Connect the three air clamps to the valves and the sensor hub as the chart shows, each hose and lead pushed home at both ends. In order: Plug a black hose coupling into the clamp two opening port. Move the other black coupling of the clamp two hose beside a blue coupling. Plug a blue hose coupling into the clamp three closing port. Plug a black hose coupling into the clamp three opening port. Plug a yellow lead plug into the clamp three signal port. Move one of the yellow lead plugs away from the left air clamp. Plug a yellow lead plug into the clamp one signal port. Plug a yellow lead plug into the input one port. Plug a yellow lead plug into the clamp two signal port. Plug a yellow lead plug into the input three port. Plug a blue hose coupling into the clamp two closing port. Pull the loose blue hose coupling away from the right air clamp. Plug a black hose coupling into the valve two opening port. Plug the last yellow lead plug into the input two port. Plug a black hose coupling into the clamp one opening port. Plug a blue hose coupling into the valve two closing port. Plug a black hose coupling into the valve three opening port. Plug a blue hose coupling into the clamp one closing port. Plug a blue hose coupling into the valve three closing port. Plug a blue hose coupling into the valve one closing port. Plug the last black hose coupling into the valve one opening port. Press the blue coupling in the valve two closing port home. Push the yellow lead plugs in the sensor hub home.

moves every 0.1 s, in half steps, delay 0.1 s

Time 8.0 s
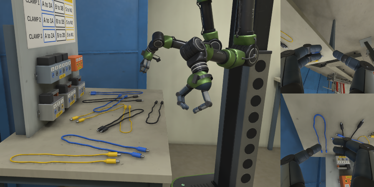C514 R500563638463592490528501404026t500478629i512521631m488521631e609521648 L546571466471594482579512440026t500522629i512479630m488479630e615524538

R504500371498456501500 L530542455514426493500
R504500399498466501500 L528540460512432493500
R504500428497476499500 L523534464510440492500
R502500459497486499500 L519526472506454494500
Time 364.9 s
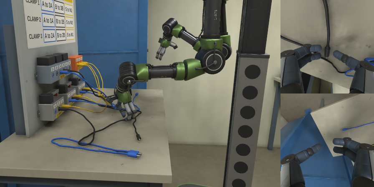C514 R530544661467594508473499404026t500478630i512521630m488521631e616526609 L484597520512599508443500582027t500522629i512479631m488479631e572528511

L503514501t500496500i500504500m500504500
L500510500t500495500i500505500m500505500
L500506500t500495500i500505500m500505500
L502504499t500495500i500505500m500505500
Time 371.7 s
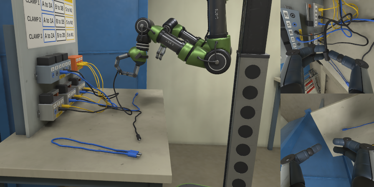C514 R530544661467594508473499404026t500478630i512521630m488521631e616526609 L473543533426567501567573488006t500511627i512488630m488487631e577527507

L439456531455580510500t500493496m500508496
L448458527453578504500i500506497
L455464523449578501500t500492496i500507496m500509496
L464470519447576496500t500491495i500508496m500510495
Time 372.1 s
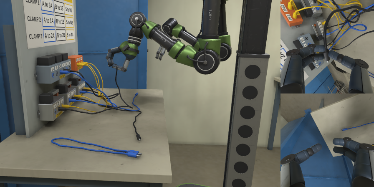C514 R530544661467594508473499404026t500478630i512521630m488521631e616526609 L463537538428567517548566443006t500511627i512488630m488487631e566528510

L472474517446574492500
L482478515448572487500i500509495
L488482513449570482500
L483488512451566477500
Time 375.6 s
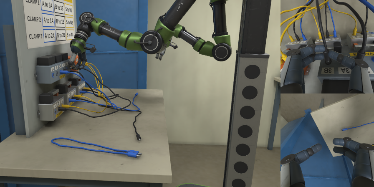C514 R530544661467594508473499404026t500478630i512521630m488521631e616526609 L422545549483598510471505404006t500511627i512488631m488487631e514510530

L491496499
L491496499t500492496i500507496m500509495
Lt500491495i500508495m500510495
Lt500490494i500509495m500511494
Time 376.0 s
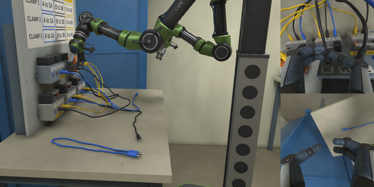C514 R530544661467594508473499404026t500478630i512521630m488521631e616526609 L421545549483598510471505404006t500510627i512488631m488487631e513509531

hold
hold
hold
L494496500t500489493i500510494m500512493
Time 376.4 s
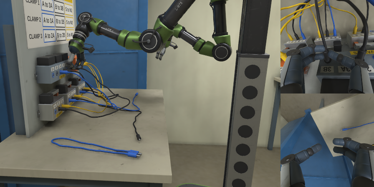C514 R530544661467594508473499404026t500478630i512521630m488521631e616526609 L420545549483598510471505404005t500510627i512488631m488487631e513509531

L489496500t500487491i500512493m500514492
L483496500
L477496500
L472496500t500487492m500515492
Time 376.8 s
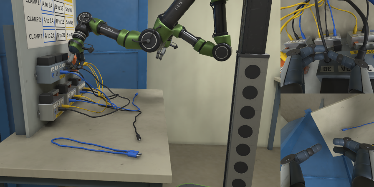C514 R530544661467594508473499404026t500478630i512521630m488521631e616526609 L420545549484598510471505404005t500509626i512488630m488487631e512508531

L472496500
L478496499
hold
hold
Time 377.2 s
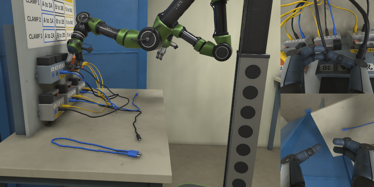C514 R530543661467594508473499404026t500478630i512521630m488521631e616526609 L418545549484598510471505404004t500509626i512488630m488486631e511507531

hold
L487496498
L493496498
L502496499
L506498500
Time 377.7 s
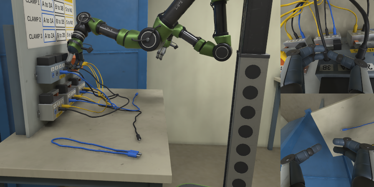C514 R530544661467594508473499404026t500478630i512521630m488521631e616526609 L419545549483598510471505404004t500509626i512488630m488486632e512508531

L508498499
hold
hold
Lt500491495i500510495m500513493
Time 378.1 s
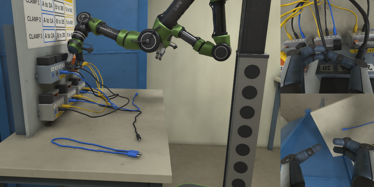C514 R529544661467594508473499404026t500478630i512521630m488521631e616526609 L419545549483598510471505404004t500509626i512489630m488486632e512508531

Lm500512493
Lt500490494i500511494m500513493
R499500498499502504500 Lt500491494i500509494m500512493
R492502495497506510500 Lt500499498i500503497m500505496
R481508490494512519500 Lt500507502i500495499m500498498
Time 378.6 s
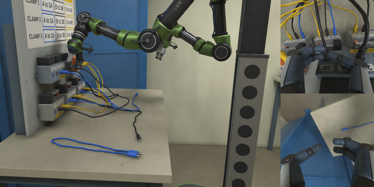C514 R529544661466594508472498404026t500478630i512521630m488521631e616526609 L419545549483598510471505404005t500510627i512489631m488486632e513508531

R470514483488520532500 Lt500510503i500493500m500495499
R464520477484528544500 Lt500510503i500492500m500494499
R459526470478536557500 Lt500507502i500494500m500495500
R458530466474542563500 L502496499t500502500i500498500m500498500
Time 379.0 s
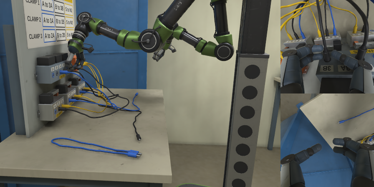C514 R523547658447585507461483409026t500478630i512521630m488521631e621525607 L419545549483598510471505404022t500520629i512481630m488481630e513509531

R459532464470544564500 L504492499
R463532462467546561500 L513482500t500499500i500501500
R467532463462548559500 L528472500500502500500
R472530463459550557500 L551466505500506500500
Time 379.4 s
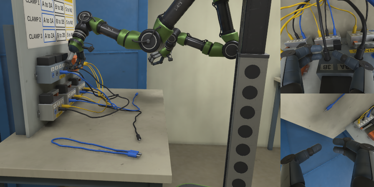C514 R515552652424564511451453427026t500478630i512521630m488521631e630522605 L421543549483598510471505404022t500520629i512481630m488481630e514509531

R476530462458550554500 L577464512499512503500
R478530463455550552500 L606474521500520506500t500502500i500498500m500498500
R480530463454552549500 L629488532501528508500
R482530462451552546500 L647506540502536510500
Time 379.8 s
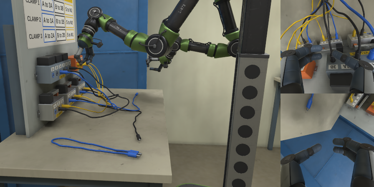C514 R511556646412543522452424456026t500478630i512521630m488521631e636520608 L435538552481598512462504407024t500521630i512480630m488480630e525516529

R484530461449552542500 L655522546502540510500
R484530461446554539500 L658534547504542511500
R484528463445554535500 L656544548504542511500
R486526462443556531500 L653552546506542511500
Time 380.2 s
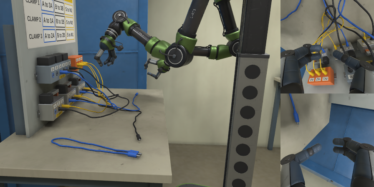C514 R508561641413531538464407494026t500478630i512521630m488521631e636520614 L460543560478596517442502418026t500522630i512479630m488479630e548525522

R490526461443554529500 L651558547507542508500
R492526460443556525500 L651564545507542508500
R493526462442556521500 L648570544507542508500
R495524463441556519500 L638574539509538507500
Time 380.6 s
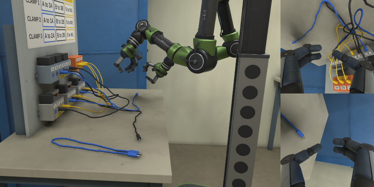C514 R506565635423533554483407533026t500478630i512521630m488521631e632522619 L484553568478594525425500434026t500522630i512479630m488479630e568528508

R497524463440556516500 L621574535508534505500
R502524463439558514500 L598564528508528504500
R502522463438558510500 L571550521505520502500
R506522464438558506500 L545532513504514501500
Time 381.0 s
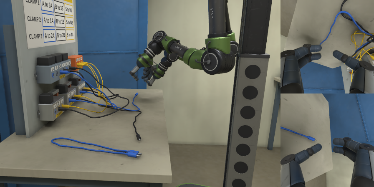C514 R506570629439547563507423564026t500478630i512521630m488521631e626524621 L502564574480593532415499448026t500522630i512479630m488479630e577526495

R510522464439558503500 L524518508
R516520467442554500500 L510508503
R519518470446550498500
R519514476454542497500
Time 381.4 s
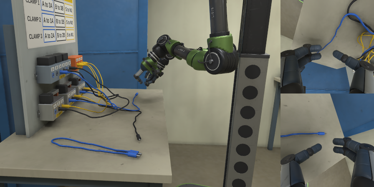C514 R508574624458568561531448580026t500478630i512521630m488521631e622525620 L505566575481592534413500451026t500522630i512479630m488479630e578526493

R519512482467532497500
R515506488480520499500
R509502495489510500500
hold
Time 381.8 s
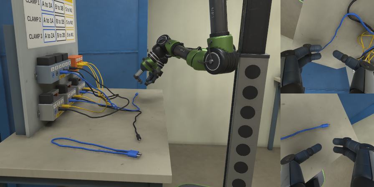C514 R511575621467577555542460581026t500478630i512521630m488521631e621525620 L505566575481592534413500451026t500522630i512479630m488479630e578526493

R502500499
hold
hold
B500501502
B501505510
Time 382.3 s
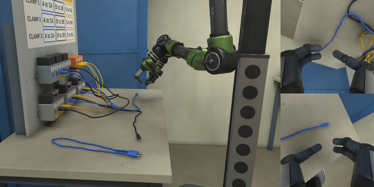C514 R511575621467577554542460582026t500478630i512521630m488521631e621525620 L505566575481592534413500451026t500522630i512479630m488479630e578526493

B501511521
B502517532
B502522542
B502527552
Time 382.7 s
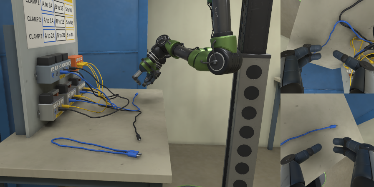C514 R503576608463577551535461585026t500478630i512521630m488521631e614525615 L501566561478592532418500443026t500522630i512479630m488479630e581526486

B502532561
B502536568
B502539574
B502541579
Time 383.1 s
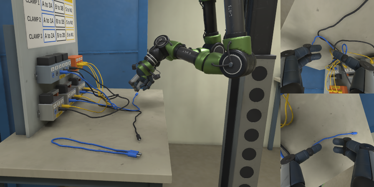C514 R491576575454577543519460590026t500478630i512521630m488521631e598525603 L498566528473592527430500429026t500522630i512479630m488479630e590526469

B502543583
B502544584
B502544584
B502542582
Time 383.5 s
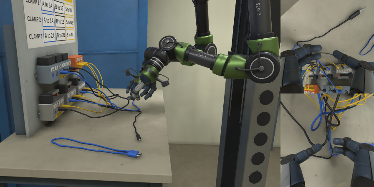C514 R485576530445577531497460592026t500478630i512521630m488521631e582525584 L502566487467592520448501414026t500522630i512479630m488479630e606526452

B502541580
L503498503 B502539575
B502536569
B502531561
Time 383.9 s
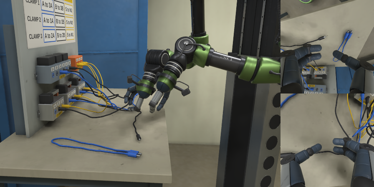C514 R488575490439577519477460589026t500478630i512521630m488521631e572525563 L515566452463592513468501405026t500522630i512479630m488479630e624526440

B502527552
B502522543
B502517533
B501511522
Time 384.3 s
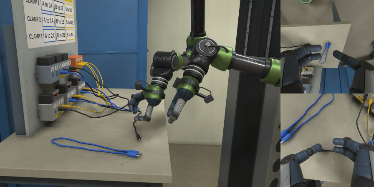C514 R494575467437577511466460585026t500478630i512521630m488521631e567525550 L526566432462592508481501402026t500522630i512479630m488479630e635526435

B501505510
hold
hold
hold
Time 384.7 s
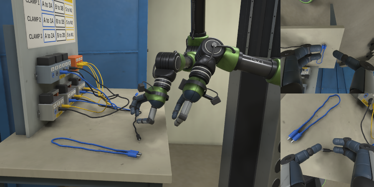C514 R495575464437577510464460584026t500478630i512521630m488521631e567525549 L527566430462592507483500402026t500522630i512479630m488479630e637526434

hold
hold
R502500493499506496500
R500502489494512489500
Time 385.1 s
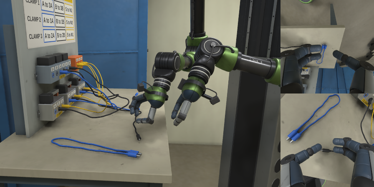C514 R495576464438577510464461585026t500478630i512521630m488521631e567525548 L527566430462592507483500402026t500522630i512479630m488479630e637526434

R497508480488522479500
R493512470485532469500
R490516461479544461500
R489518453477552453500
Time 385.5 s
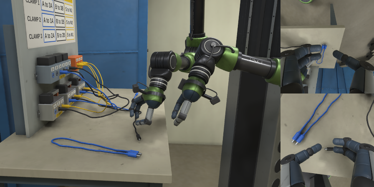C514 R495578460451586513474472592026t500478630i512521630m488521631e564527542 L527566430462592507483500402026t500522630i512479630m488479630e637526434

R490520448475556448500
R490520448474558446500
R488522449474558446500
R489522451474558446500
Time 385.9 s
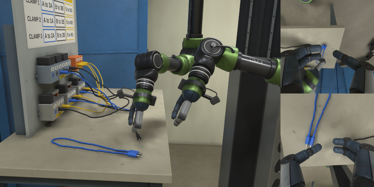C514 R494582452483598510499490599026t500478630i512521630m488521631e557528531 L527566430462592507483500402026t500522630i512479630m488479630e637526434

R491526452475554449500
R497528456478548453500
R502532465483538464500
R507532472486528473500
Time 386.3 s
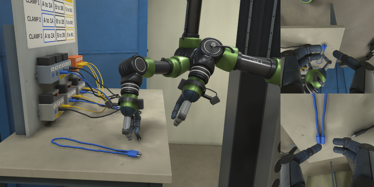C514 R493586444512599498526498597026t500478630i512521630m488521631e551528524 L527566430462592507483500402026t500522630i512479630m488479630e637526434

R511528483492518484500
R511522490
R509514497
hold
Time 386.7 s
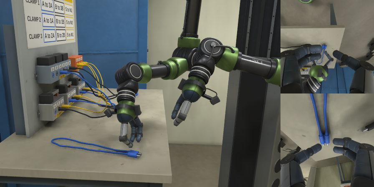C514 R495591441519598494534499594026t500478630i512521630m488521631e550528523 L527566430462592507483500402026t500522630i512479630m488479630e637526434

hold
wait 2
R500504506
R500510513500502500500
R503518520500504500500
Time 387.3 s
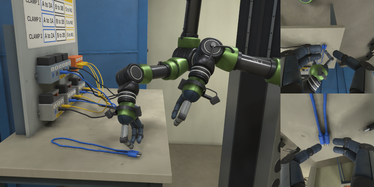C514 R495591441519598494534500594026t500478630i512521630m488521631e550528523 L527566430462592507483500402026t500522630i512479630m488479630e637526434

R504522524
R506524521498504501500
R506522517
R505520513
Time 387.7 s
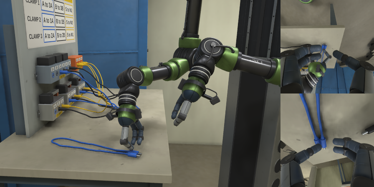C514 R495595445519598493536500593026t500478630i512521630m488521631e552528525 L527566430462592507483500402026t500522630i512479630m488479630e637526434

R503516509500500500500
R501514502
R502512499
R501512497
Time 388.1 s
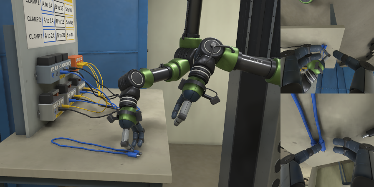C514 R495597445518598492536501593026t500478629i512521630m488521631e552528525 L527566430462592507483500402026t500522630i512479630m488479630e637526434

R502512499i500496500m500496500
R501512502i500495500m500495500
R503512503t500499501m500495500
R503512503i500495500m500495500
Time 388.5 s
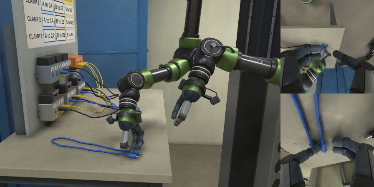C514 R495598445518598492536500593022t500479629i512518631m488518631e552528525 L527566430462592507483500402026t500522630i512479630m488479630e637526434

R503506501i500495500m500495500
Ri500496501m500495500
Ri500496501m500495500
Ri500496501m500495500
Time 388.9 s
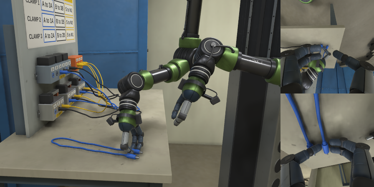C514 R495599445518598492536500593016t500479629i512512630m488512631e552528525 L527566430462592507483500402026t500522630i512479630m488479630e637526434

Ri500496501m500495500
Ri500496501m500495500
Ri500496501m500495500
Ri500496501m500500499
